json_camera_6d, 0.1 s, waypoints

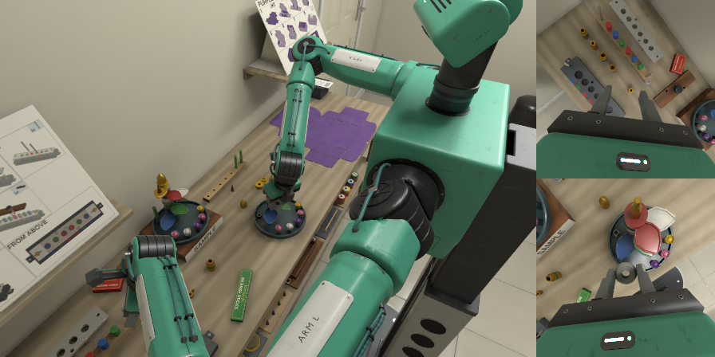R 31 83 1119, -13 57 81, 85 -35 39, 39. L -306 293 748, -42 72 55, -19 -67 72, 51. Base. Camera 975, 0 -74 -67
{"right": {"position": [0.031, 0.083, 1.119], "rotation": [-0.507, -0.740, 0.442, 0.851, -0.351, 0.391], "gripper": 0.039}, "left": {"position": [-0.306, 0.293, 0.748], "rotation": [-0.888, -0.196, -0.416, -0.191, -0.666, 0.721], "gripper": 0.051}, "base": [0.000, 0.000, 0.000]}

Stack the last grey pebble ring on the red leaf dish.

{"right": {"position": [0.032, 0.005, 1.118], "rotation": [-0.672, -0.657, 0.342, 0.718, -0.466, 0.517], "gripper": 0.029}, "left": {"position": [-0.306, 0.293, 0.748], "rotation": [-0.888, -0.198, -0.416, -0.189, -0.666, 0.721], "gripper": 0.051}, "base": [0.000, -0.001, 0.000]}
